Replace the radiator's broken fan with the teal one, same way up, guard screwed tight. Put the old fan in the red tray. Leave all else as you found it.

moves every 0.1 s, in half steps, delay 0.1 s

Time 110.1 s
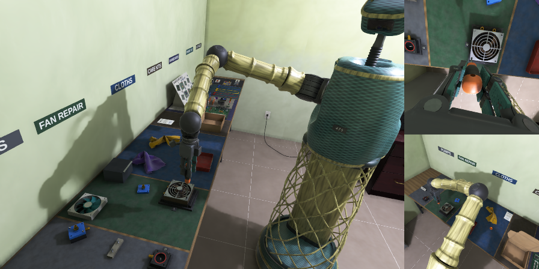C529 R497653455499600500529500596031e524550563

R499502502500406500500
R500502500500442500500
hold
hold
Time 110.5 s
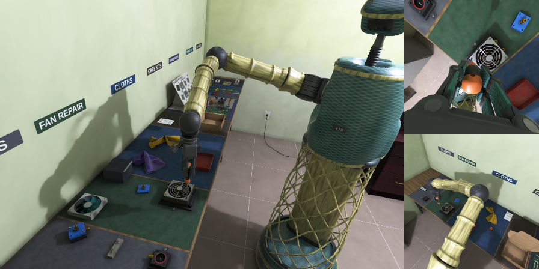C529 R496653455500600500475500597031e524552565

hold
R502494501
R502486501500508500500
R501486498500544500500e501496503
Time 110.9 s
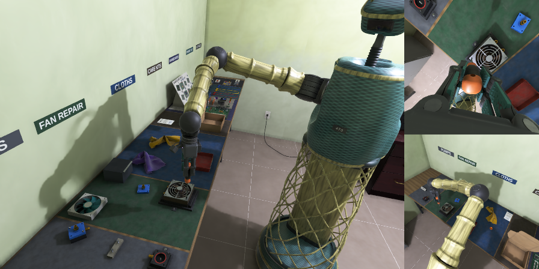C529 R496652455499600500476500597031e524552565

R504492497500582500500e501494498
R502498496498600499500e502490492
R502498496498604499500
R502498496500604500500e503486490
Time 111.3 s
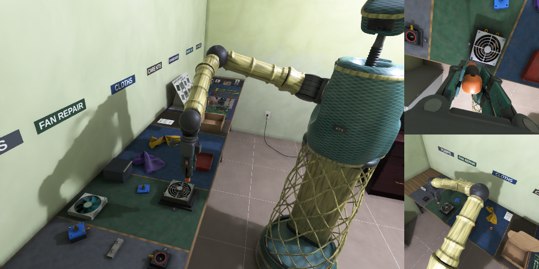C529 R497651455500600500534501594031e525550565

R501498498500604500500
R501500498500604500500
R499498497500606500500e503484488
R499496497501604498500
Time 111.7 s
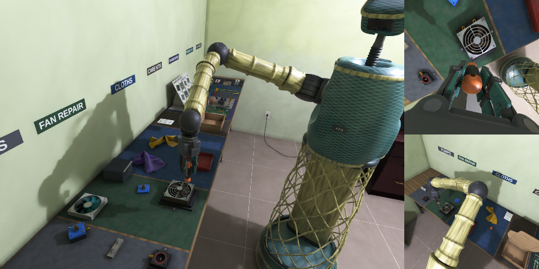C529 R496651454499600500590501543031e525547562

R501498498499606497500e503486493
R501498498500604500500
R500498500500604500500e505482489
R498496499500604500500
